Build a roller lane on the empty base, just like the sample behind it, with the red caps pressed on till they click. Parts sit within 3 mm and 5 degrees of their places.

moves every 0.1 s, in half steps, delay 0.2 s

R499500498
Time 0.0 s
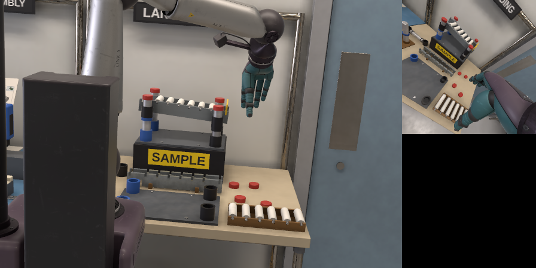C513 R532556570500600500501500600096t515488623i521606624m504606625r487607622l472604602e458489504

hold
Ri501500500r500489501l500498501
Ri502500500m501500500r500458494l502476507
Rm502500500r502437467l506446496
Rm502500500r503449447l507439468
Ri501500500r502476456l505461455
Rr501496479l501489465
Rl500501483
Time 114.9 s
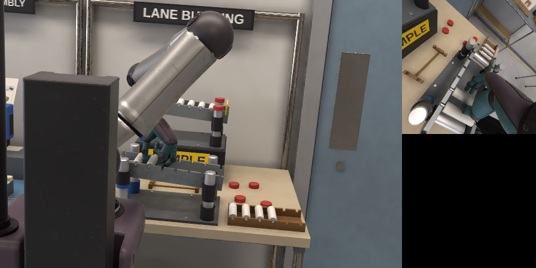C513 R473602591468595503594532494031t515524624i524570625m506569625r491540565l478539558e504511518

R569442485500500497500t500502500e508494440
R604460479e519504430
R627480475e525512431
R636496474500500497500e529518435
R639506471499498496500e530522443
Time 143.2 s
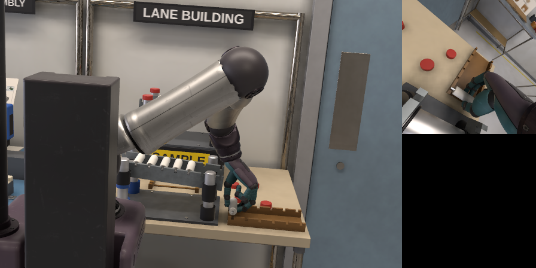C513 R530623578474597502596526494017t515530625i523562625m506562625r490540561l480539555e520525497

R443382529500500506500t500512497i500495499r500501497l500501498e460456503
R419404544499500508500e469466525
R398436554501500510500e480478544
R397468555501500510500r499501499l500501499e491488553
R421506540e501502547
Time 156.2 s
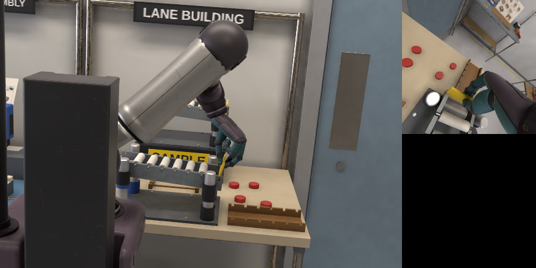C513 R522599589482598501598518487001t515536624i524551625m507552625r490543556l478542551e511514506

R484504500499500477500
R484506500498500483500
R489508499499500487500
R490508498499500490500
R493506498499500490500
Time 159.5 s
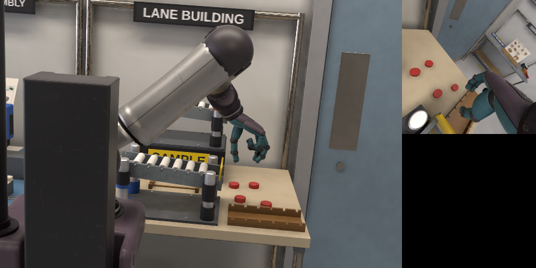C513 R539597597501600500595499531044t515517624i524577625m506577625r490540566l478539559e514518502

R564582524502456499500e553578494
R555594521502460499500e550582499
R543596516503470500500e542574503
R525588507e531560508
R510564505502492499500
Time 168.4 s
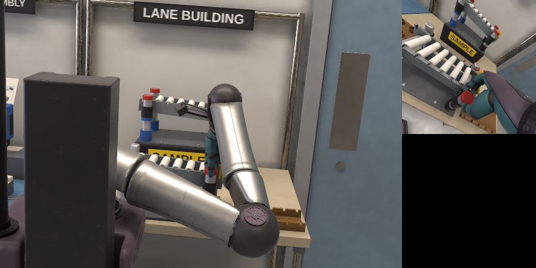C513 R512599571497600501506499600024t514527624i525565625m505566625r490543556l478542551e529595469

R499502498
R499510498
R499512498
R497510500
R497504500
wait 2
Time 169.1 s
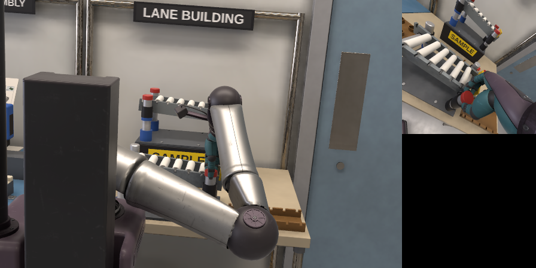C513 R512600571497600501506499600024t514526624i525565625m505566624r490543556l478542551e529595468

Rt502519495i498491497m501492497
Rt500501500i500499500m500499500
Rt500498500i500502500m500502500
R498502501t500497500i500504500m499504500
Rt500491499i500511499m500511500r500499502l500499501
Rt501491500i499511500m501511501r500500504l501497503
Rt501494500i499507500m501505501r500499504l500499504
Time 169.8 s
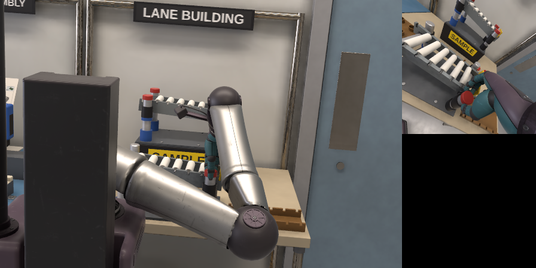C513 R512600571497600501506499600031t514523624i526568625m505569625r490543556l478542551e529596468

Rt501499500r500497504l501499503
R499486498t501502500i499500500m501499500r500497504l501500506
R499462498r500499504
R507440515500498500500r500501503e518458527
R523428541500492500500r500500502l500500501e526446551
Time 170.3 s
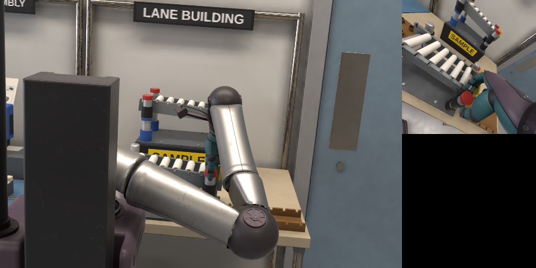C513 R512600571497600501506499600045t515517624i524577625m506576625r490540562l479539557e529595469

R542440572500486497500r500500502e530450580
R557468599500482497500e528464590
R566500612499480496500e523482599
R570524620499480496500e517492602
R569542615499480496500e510506597
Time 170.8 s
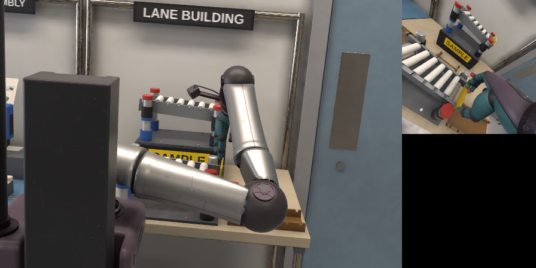C513 R519589582497600501499499600044t515517624i524577625m507577625r490540566l479539559e533586479

R565558611502480496500e504518590
R558576598502482496500e499526575
R548596583502486496500e495538558
R537612561502490496500e490554540
R525622541500492497500e487562522
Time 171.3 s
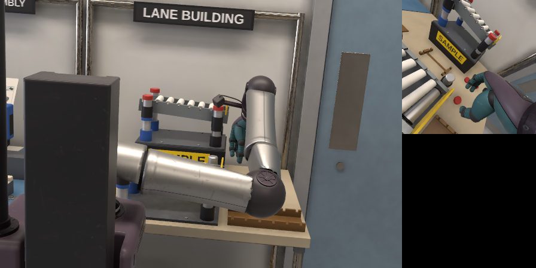C513 R532599605499600500485500599044t515517624i524577625m507577625r490540566l479539559e536587498

R514616522e487562506
R505598512e487554498
R500568503
R499538498
R499516498
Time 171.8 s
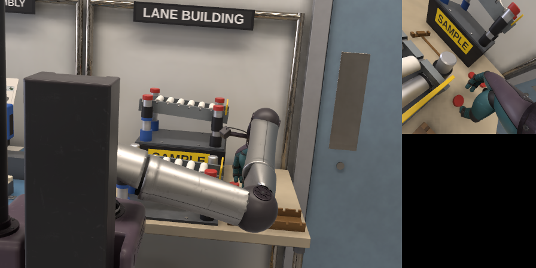C513 R537621612500600499480501598044t515517624i524577625m507577625r490540566l479539559e533597504

hold
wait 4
R499496498
hold
hold
R497510497
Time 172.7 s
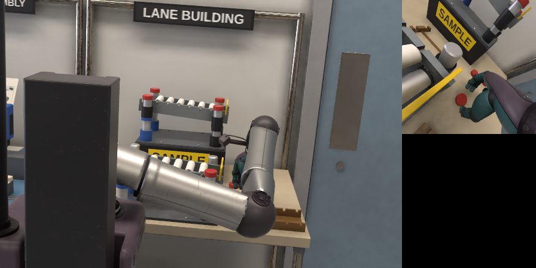C513 R537625612500600500480500598044t515517624i524577625m507577625r490540566l479539559e533600503

R496524495503500500500
R496534495
R497534497
R497524497
hold
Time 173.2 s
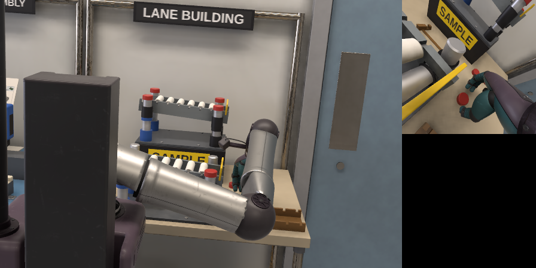C513 R537628612500600500480500598044t515517624i524577625m507577625r490540566l479539559e532602502

hold
hold
hold
Rt500505500i500495500m500495500
hold
Ri500495500m500495500
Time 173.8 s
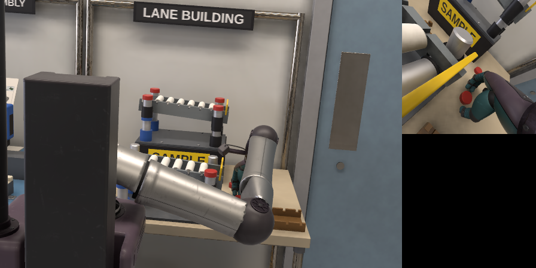C513 R537631612500600501480499598044t515517624i524577625m507576625r490540566l479539559e532604501

Rt500504500i500495500m500495500
Ri500495500m500495500
Rt500503500i500495500m500495500
Rt500499500i500495500m500497500
Rt500502500i500499500
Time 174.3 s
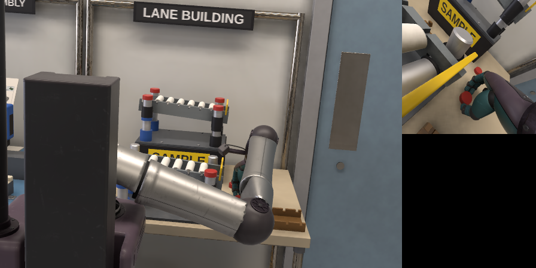C513 R537631612500600501480499598030t515523624i524568625m507568626r490540566l479539559e532604501

Rt500508498i499498499m500497498r500500499l500500499
Rt501515497i499497499m500495498r500500497l500500497
R499486498t501516496i499495498m499494497l501500497e500498506
R499462498t501514497i499493499m499493498r500500497e504486507
R497428500i499493498r500500497l501501498e509468513
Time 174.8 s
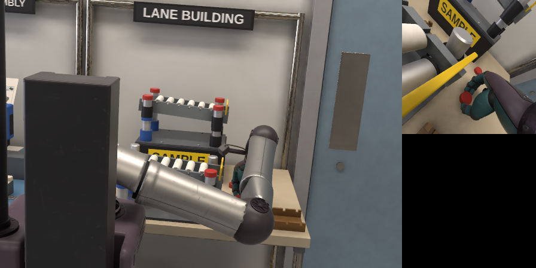C513 R537631612500600501480499598027t515525624i524567625m507567625r490540564l478539557e532603501

R499394498l500500498e516442515
R496370498r500500497l500500498e517430520
R492356497r500500497l500500498e517416520
R471360494500508500500e513422515
R443370489500518500500r500501497l500501498e511422506
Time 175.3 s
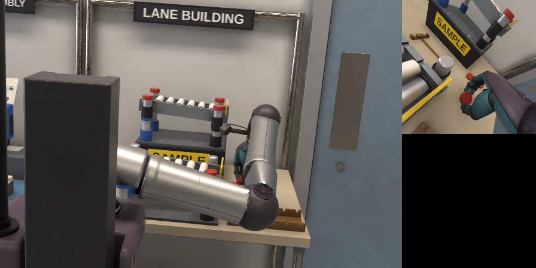C513 R537611612500600501480499598027t515525624i524566625m506567625r490540559l479540554e534593504

R412394484500528500500e507438496
R387422479500536500500e505446493
R389460480500536500500r499501499l500501499
R413498483501528502500
R448520489
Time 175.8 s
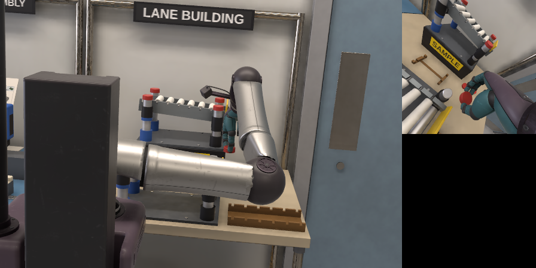C513 R521591609501600501499499600027t515525624i524566625m506567625r490541557l478541552e536580504

R473518494501508502500t500514497r500502499
hold
R496502498
hold
hold
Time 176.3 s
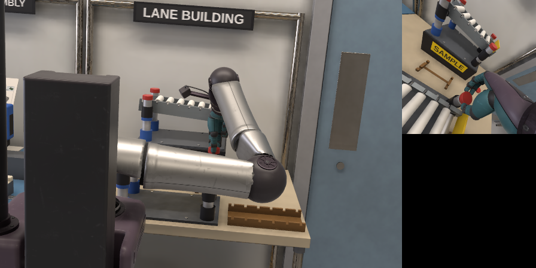C513 R514594608500600501506499600027t515525624i523566625m506567625r490543556l478542551e536580502

hold
R497510500497500500500t502518495i499492498m500491497
R496522501t503529490i498487496m500486494r500499501
R497530503t504535487i498483495m500483493e500518500
R497532500t504535486i498482494m500482492e499524498
R499532498t504535486r500501500
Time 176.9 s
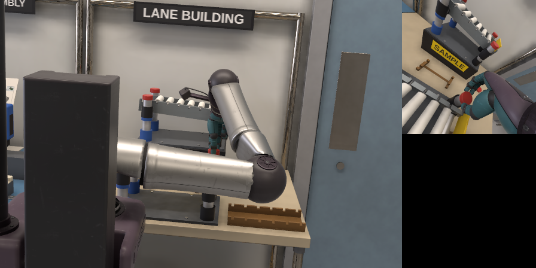C513 R514596608500600500506500600026t515526624i523566625m506567625r490542556l478542551e536581502

R499532498
R499524498
hold
hold
hold
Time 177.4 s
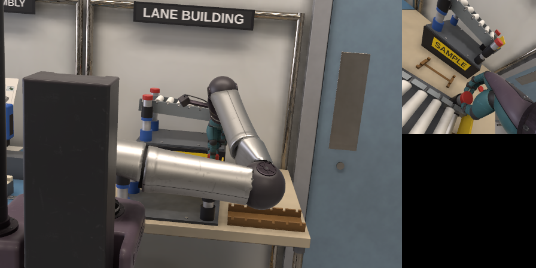C513 R514600608500600501506499600025t515526624i524565625m507566625r490543556l478542551e536584502

R499508498
R499498498
R499490498
R499482498
R499482498
hold
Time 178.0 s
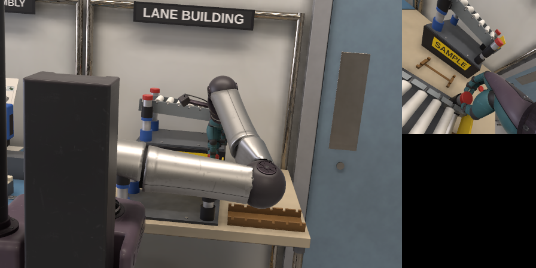C513 R514599608500600500506500600025t515525624i524565625m507566625r490543556l478542551e536583502

hold
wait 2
R499492498
R499490498e500500506
Re500500506
R497492500
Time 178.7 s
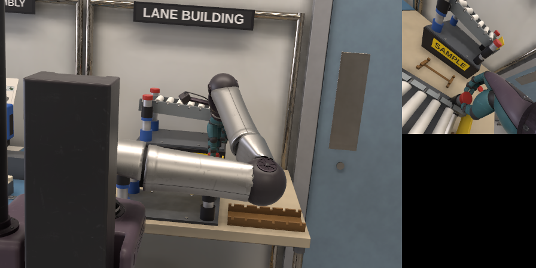C513 R514598608500600500506500600025t515525624i524565625m507566625r490543556l478542551e536582502

hold
hold
R497502500
R497508500
R497510500
hold
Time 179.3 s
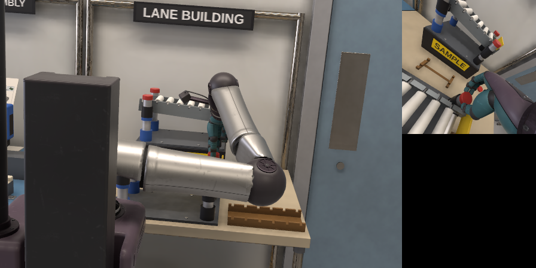C513 R514597608500600500506500600025t515525624i524565625m507566625r490543556l478542551e536582503

R497500497
hold
hold
Rt502519495i498492498m499491497
Rt500499500i500499500m500499500
Rt500498500i500502500m500502500
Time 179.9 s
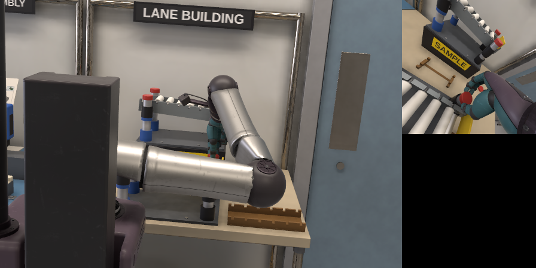C513 R514599608500600500506500600026t515525624i524565625m507566625r490543556l478542551e536583502

R499496498t500496500i500504500m500504500
Rt500491500i500511500m500510500r500499502l500499501
Ri500511500m500510500r500497504l500499503
Rt500496500i500506500m499505500r500499503l500499503
Rt500501500i499501500r500497504l501498506
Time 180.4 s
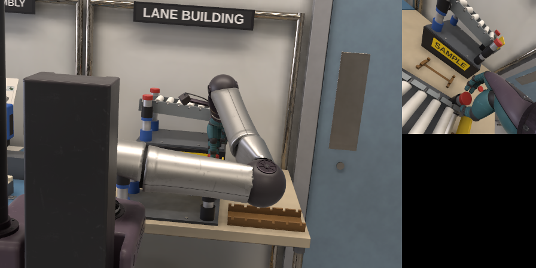C513 R514599608500600500506500600041t515518625i524573625m507574625r490543557l478541552e536583502

R499486498r500498504l500500503
R501462502l500500503e501482510
R519456518r500500502l500500502e500476524
R546472547r500500502l501499503e497484545
R570504574l501500501e495496558
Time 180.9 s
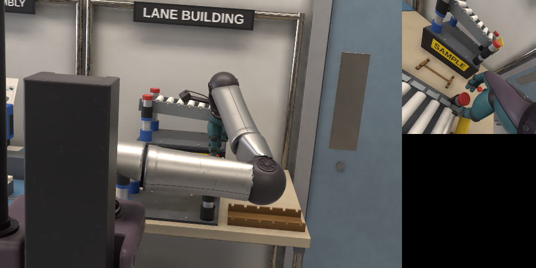C513 R515595609500600500506500600044t515517625i524576625m506576625r490539564l478540558e536581504

R586534590r500501501l500500501e491510566
R590554594r500501501e490512567
R591564593e485520571
R592570590e482522574
R589572590
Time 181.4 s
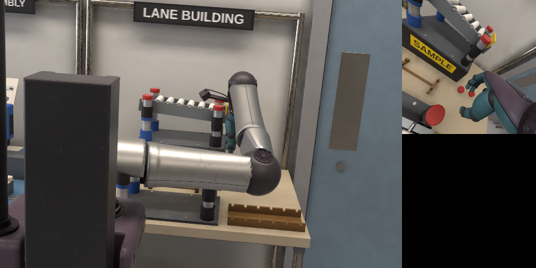C513 R531600626500600499506501600044t515517625i523576625m506576625r490540566l478539560e534581516

R583580584
R575586578
R560586559e474526565
R540582540e479534542
R521564518
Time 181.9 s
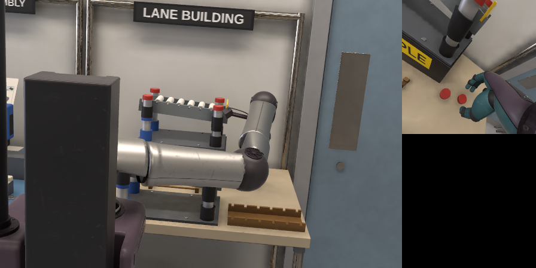C513 R546614642499600499506501600044t515517625i523576625m506576625r490540566l478539560e530584529

R508538506
hold
hold
hold
hold
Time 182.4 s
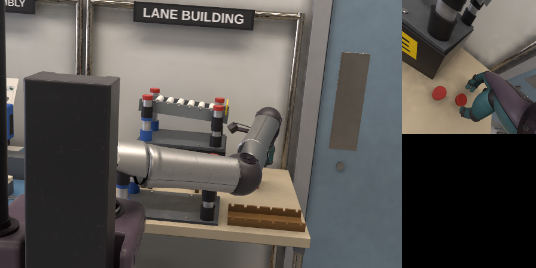C513 R550625646500600500506500600044t515517625i523576625m506576625r490540566l478539560e528589534

R497512497
R497526497
R497538497
R497536497
R497526497
hold
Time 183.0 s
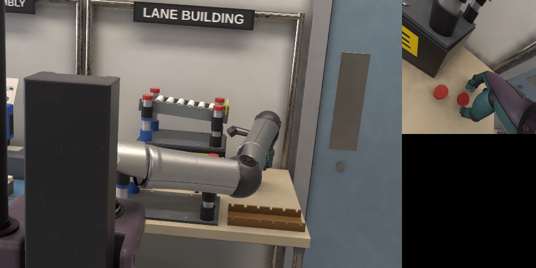C513 R550628645500600500506500600044t515517625i523576625m506576625r490540566l478539560e528590534

hold
hold
Rt500506500i500496500m500495500
hold
Ri500496500m500495500
Rt500506500i500496500m500495500
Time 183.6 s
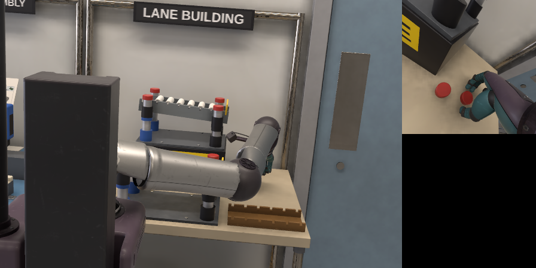C513 R550631645500600500506500600040t515519625i523574625m506574625r490540566l478539560e528592533

Ri500496500m500495500
Rt500506499i500496500m500495500
Rt500503499i500496500m500498500
Rt500501499i500496500m500500499
Rt500504499i500499500m500498499
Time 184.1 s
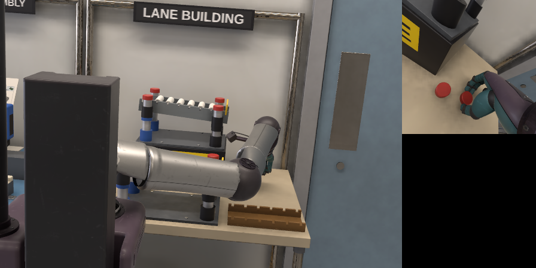C513 R550631645500600500506500600029t515523625i524568625m506568626r490540566l478539560e528592533

Rt501510498i500498499m500495498r500500499l501500499
Rt502516497i499496499m500493498r500500497l501500497
Rt502516497i499494499m500493498
R499494498r500500497
R499476498t501514497i499493498m500492498r500500497l501500498
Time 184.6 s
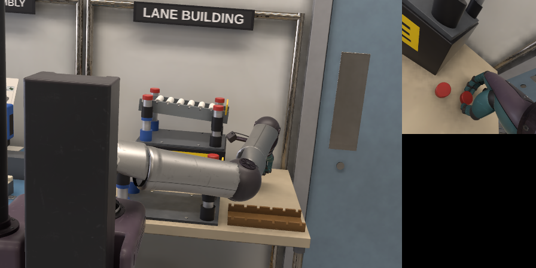C513 R550632645500600500506500600027t515525624i524568625m506567625r490540564l479539558e528592533

R496450498l501500498e501482504
R488416495r500500497l500500498e504468502
R474394488r500500497l500500498e509456498
R453382483e512448487
R432384474t500514496r499501498l500501498e514450480
